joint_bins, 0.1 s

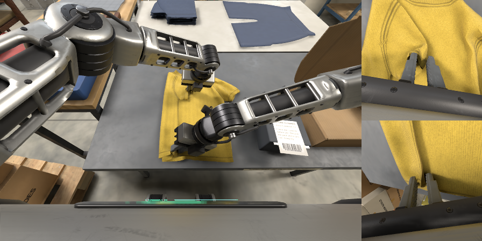R joints 77 34 -113 126 -125 41 102, 276 10 26, 0 53 -85, 0 -85 -53, 18. L joints 87 -9 -119 59 -103 65 76, 543 -48 28, 37 13 -92, 0 -99 -13, 19. Torso joints 410. Base. Head 0 58. Camera 109 0 468, 53 0 -85, 0 -100 0

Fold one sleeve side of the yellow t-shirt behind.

129 129 128 129 129 128 127 51 128 128 128 128 128 128 128 58 128 128 128 128 128 128
